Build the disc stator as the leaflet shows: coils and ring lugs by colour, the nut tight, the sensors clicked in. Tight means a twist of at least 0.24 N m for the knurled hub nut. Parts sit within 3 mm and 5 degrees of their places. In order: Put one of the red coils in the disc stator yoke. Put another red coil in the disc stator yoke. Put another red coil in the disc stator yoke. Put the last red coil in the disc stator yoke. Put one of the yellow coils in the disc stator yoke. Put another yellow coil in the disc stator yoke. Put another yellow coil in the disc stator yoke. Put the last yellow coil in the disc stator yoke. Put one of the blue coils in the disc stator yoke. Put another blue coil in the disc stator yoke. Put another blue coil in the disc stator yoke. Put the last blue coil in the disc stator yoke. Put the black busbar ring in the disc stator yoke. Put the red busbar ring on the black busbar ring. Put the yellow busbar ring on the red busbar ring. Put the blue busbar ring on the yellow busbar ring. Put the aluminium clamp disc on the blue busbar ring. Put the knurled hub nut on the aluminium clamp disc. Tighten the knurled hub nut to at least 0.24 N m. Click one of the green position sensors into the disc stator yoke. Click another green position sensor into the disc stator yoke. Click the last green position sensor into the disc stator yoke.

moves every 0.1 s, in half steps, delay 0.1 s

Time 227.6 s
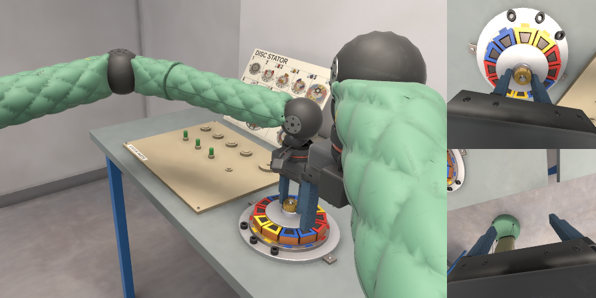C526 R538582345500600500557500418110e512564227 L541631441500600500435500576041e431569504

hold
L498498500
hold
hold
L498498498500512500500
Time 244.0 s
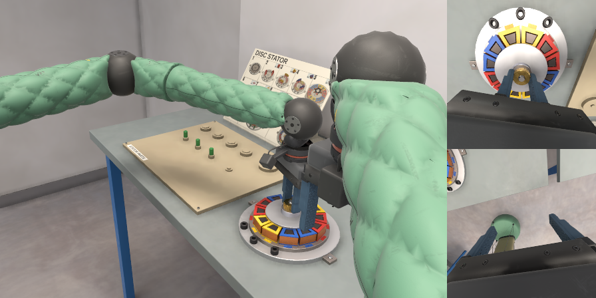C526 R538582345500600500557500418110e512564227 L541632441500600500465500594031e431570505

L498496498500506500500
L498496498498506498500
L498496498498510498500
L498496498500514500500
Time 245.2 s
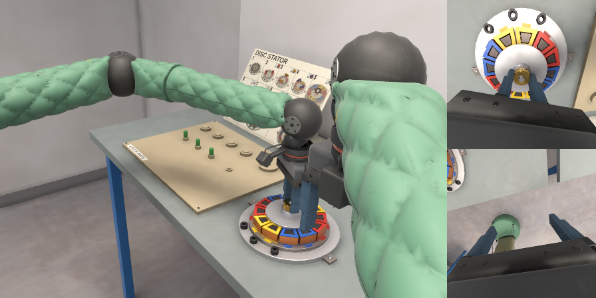C526 R538582345500600500557500418110e512564227 L541632441499600500477499597031e431571505

hold
L496496500500504500500
L496496500500508500500
L496496500500508500500
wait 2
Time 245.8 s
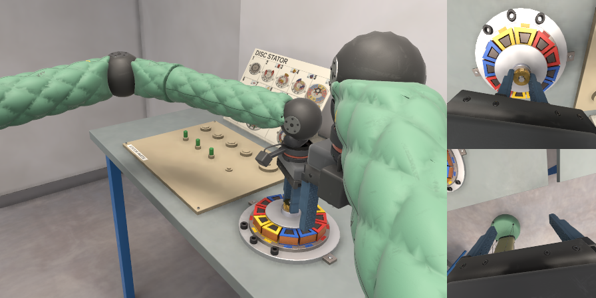C526 R538582345500600500557500418110e512564227 L541632441499600500480499598031e431571505

L498496500500502500510
hold
hold
hold
hold
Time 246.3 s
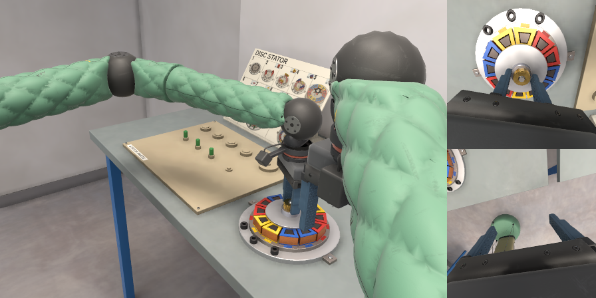C526 R538582345500600500557500418110e512564227 L541631441499600500480499598041e431571505

hold
L496488502
L496472502
L496460502
L496456502
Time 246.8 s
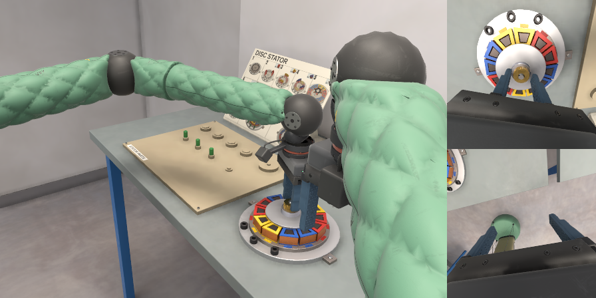C526 R538582345500600500557500418110e512564227 L541627441500600500481500598041e431569505

L487468519500498500487e500490500
L471484548500494500500e476496523
L452494583500488500500e449504547
L437498604500486500500e436508556
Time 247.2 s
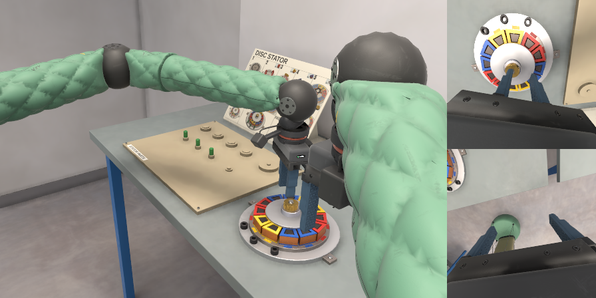C526 R538582345500600500557500418110e512564227 L536623451500600501476499597028e424567511

L430498618500484500500e424508561
L430496620500484500500e422508557
L430496620500482500500e418510555
L430498618500482500500e421512549
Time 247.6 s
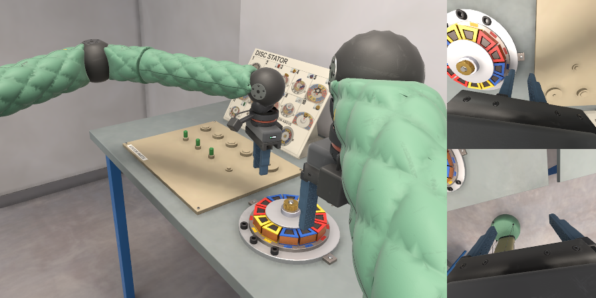C526 R538582345500600500557500418110e512564227 L522623475500600501465499594028e405567525

L430496620500484500500e419508545
L430498620500484500500e421506539
L430496620500482500500e422508535
L430496622500482500500e424510531
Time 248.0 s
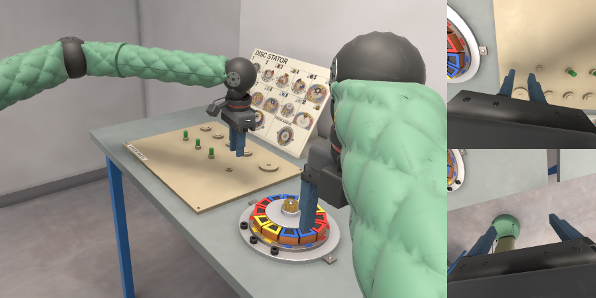C526 R538582345500600500557500418110e511564227 L507623500500600500453500588028e385568535

L430506620500484500500e426514527
L434520614500484500500e434518522
L444532594500486500500e447524517
L464530558500492500500e473522508
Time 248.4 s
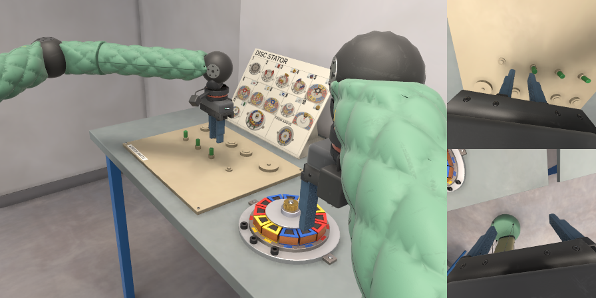C526 R537582345500600500557500418110e511564227 L494627524500600500443500582028e368570540

L482520527e496516502
L493510508e506508498
hold
hold
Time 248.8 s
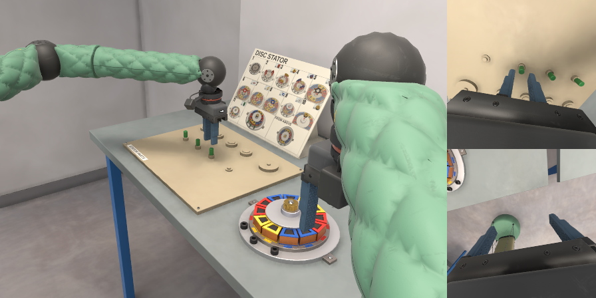C526 R538583345500600500557500418110e511564226 L492630527500600500442500582028e366572541

hold
L496498502
hold
L502498502
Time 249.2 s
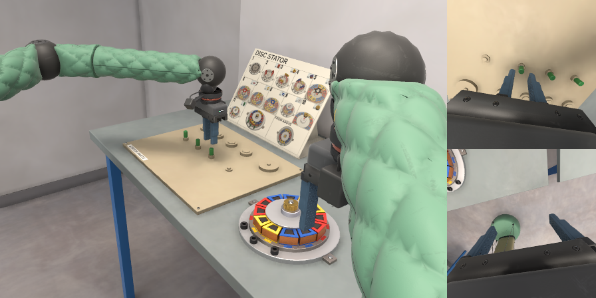C526 R538582345500600500557500418110e511564227 L492630528500600500442500582028e365571541

L504504504
L502522504
L498538502
L498542500
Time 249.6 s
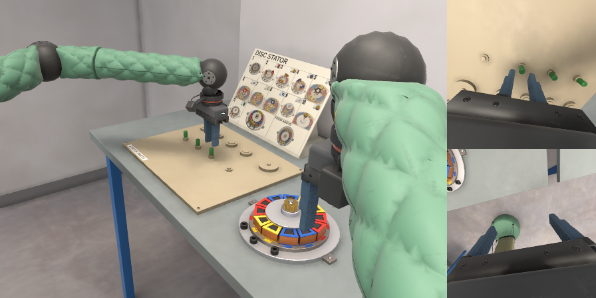C526 R538583345500600500557500418110e511564227 L493635528500600500442500582028e366574541

L498534500
L498522502
L498510500500500500472
hold
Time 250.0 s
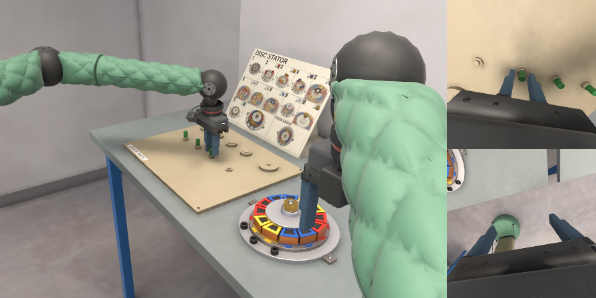C526 R538582345500600500557500418110e511564227 L493641528500600500442500582020e367576541

L496498500
hold
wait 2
L498480500
L498462500e512488497
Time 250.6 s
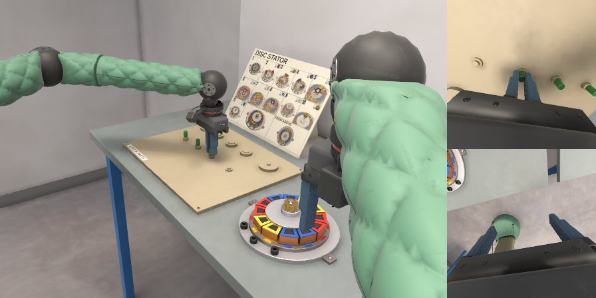C526 R538582345500600500557500418110e511564227 L493641528500600500442500582013e367576541

L498452498e510478497
L499456492
L506472464
L515486429
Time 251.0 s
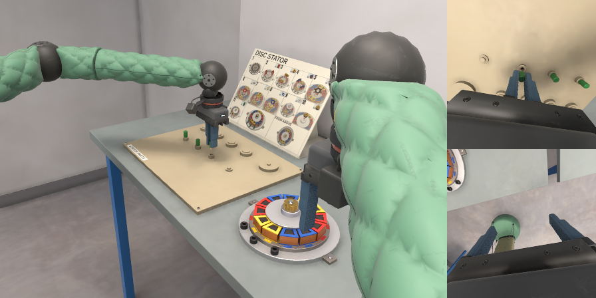C526 R538582345500600500557500418110e511564226 L493632527500600500442500582013e368572540

L523498393500502500500
L528498374500504500500e567504480
L531498368498504500500e572496477
L529496370498504500500
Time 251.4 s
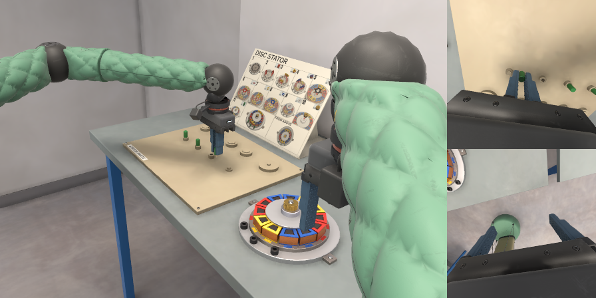C526 R538582345500600500557500418110e511564227 L499631504500600501444499583013e378571537

L529498366
L529496368500502500500e584504465
L529498366500504500500e589500460
L531496364e593502454
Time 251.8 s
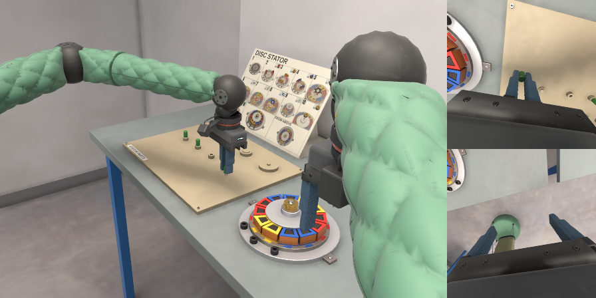C526 R538582345500600500557500418110e512564227 L506631476499600500445499584013e394570531

L529498368498504498500e591504450
L529496372
L524498385
L520498409500502500500
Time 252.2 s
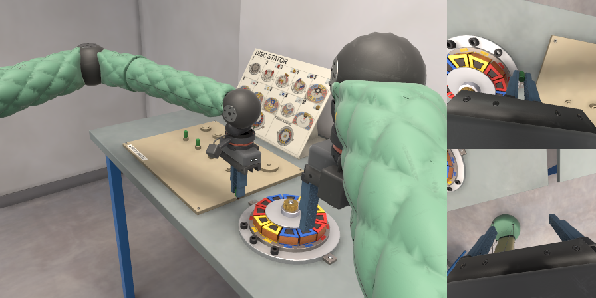C526 R538583345500600500557500418110e512564227 L512631448500600500447500585013e411571521

L509508449
L501518482
L496526498e508516495
L496524502
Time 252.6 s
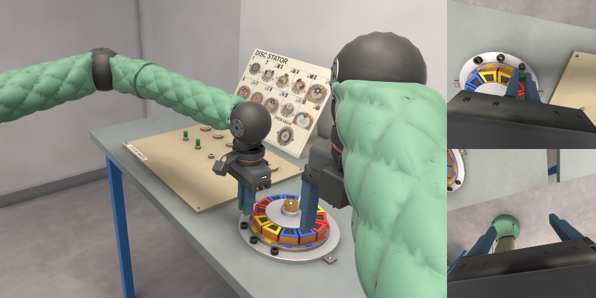C526 R538583345500600500557500418110e512564227 L515634439500600500448500586013e416572518

L498514502
hold
L498498500
hold
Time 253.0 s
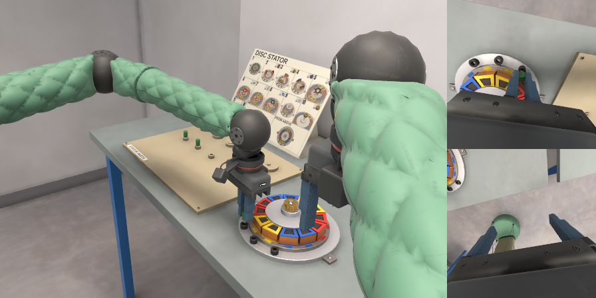C526 R538582345500600500557500418110e512564227 L515637439500600500448500586013e416573518

hold
L496498502
L496500502
L496504500
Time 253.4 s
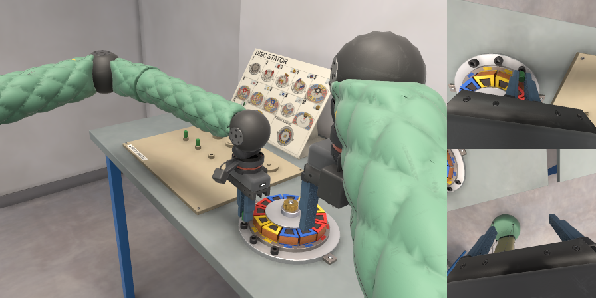C526 R538582345500600500557500418110e512564227 L515638439500600500448500586013e416573518

L496508500
L496508500
L498508502
L498508500
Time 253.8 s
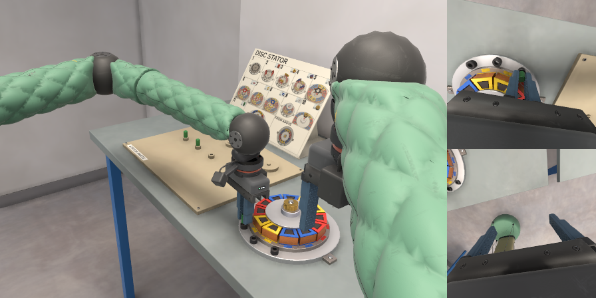C526 R538582345500600500557500418110e512564227 L514640439500600500448500586013e416575518

L498508500
L496510500
L496514500
L496518500
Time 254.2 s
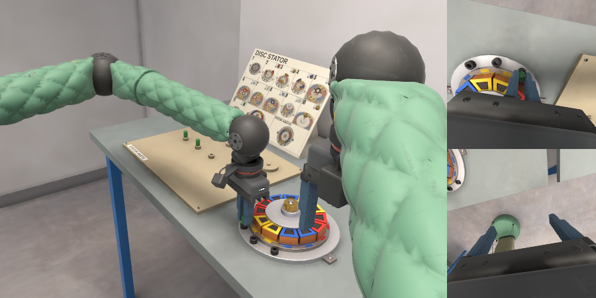C526 R537582345500600500557500418110e512564227 L514641439501600500448500586013e416575518

L498520500
L498520500
hold
hold
L496514500
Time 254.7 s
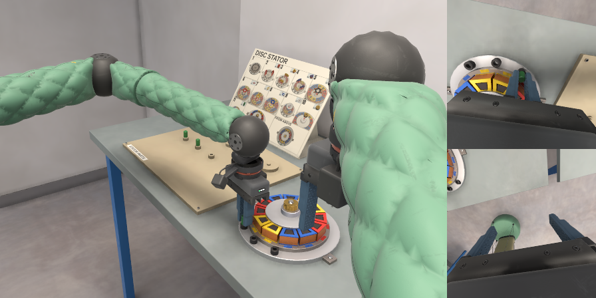C526 R537582345500600500557500418110e512564227 L514641439500600500448500585013e416576518

L496510500
L496506500
L496500500
L496496500
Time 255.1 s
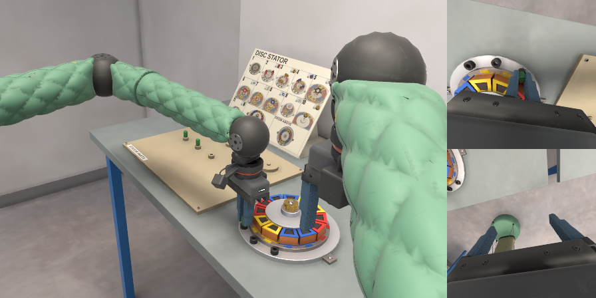C526 R538583345500600500557500418110e512564227 L514641439500600500448500586013e416576518

L496492500
hold
hold
L496496500
hold
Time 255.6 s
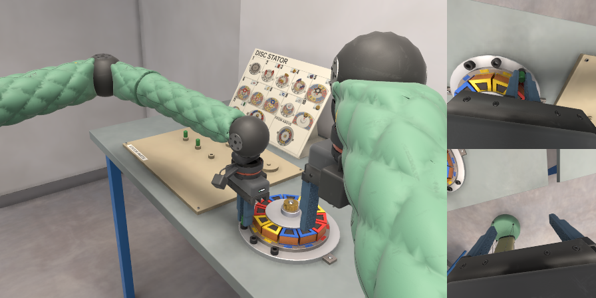C526 R538582345500600500557500418110e512564227 L514641439500600500448500586013e416576518

hold
hold
L496496500500500500510
L496496500500500500508
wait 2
L498490502
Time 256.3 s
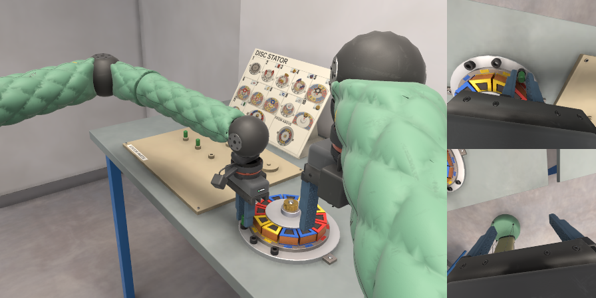C526 R538582345500600500557500418110e512564227 L514641439500600500448500586021e416576518

L498474502
L498456500
L496446500
L491454515500500500507
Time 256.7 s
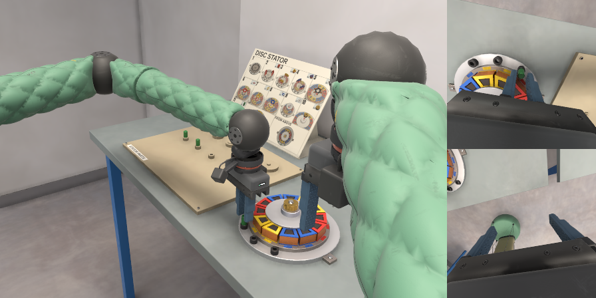C526 R538582345500600500557500418110e512564227 L514635439500600500448500586021e415572518

L481472547500498500500
L469492580500496500500e452502533
L459498610500494500500e429504545
L452496625500492500500e417504549
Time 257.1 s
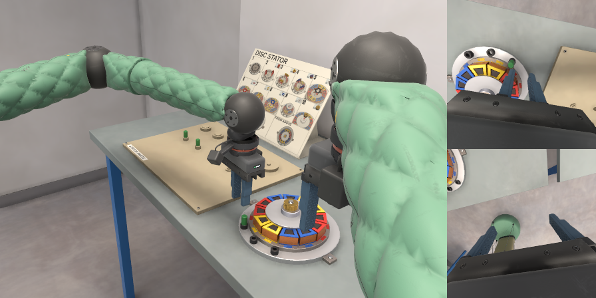C526 R538582345500600500557500418110e512564227 L510630451500600500447500584028e404571526

L449498629500492500500e413508546
L451498629500492500500e419508539
L451498629500492500500e420506535
L452498627500494500500e426510529
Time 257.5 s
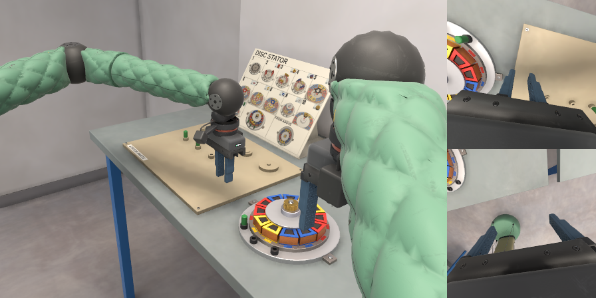C526 R538582345500600500557500418110e512565227 L500630478500600500442500581028e384571535

L452498627500494500500e428512525
L451498629500492500500e430508521
L449498633500492500500e435508518
L449496629500492500500e439504514
